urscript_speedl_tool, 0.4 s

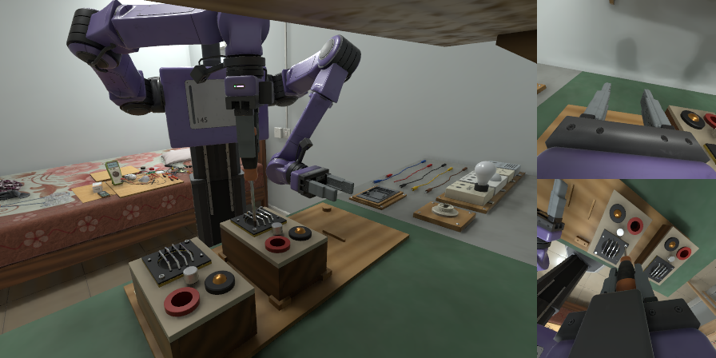R -39 104 489, 0 100 0, -14 0 -99, 30. L 161 235 596, 63 6 -77, -77 0 -63, 54. Camera 1184, -1 32 95, 100 4 0

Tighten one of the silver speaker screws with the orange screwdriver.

speedl(in_tool([0.006, -0.001, 0.000, 0.00, 0.00, -1.99]), a=5) # right
rq_move(254) # right
speedl(in_tool([0.000, 0.000, 0.000, 0.00, 0.00, 0.00]), a=5) # left
rq_move(109) # left
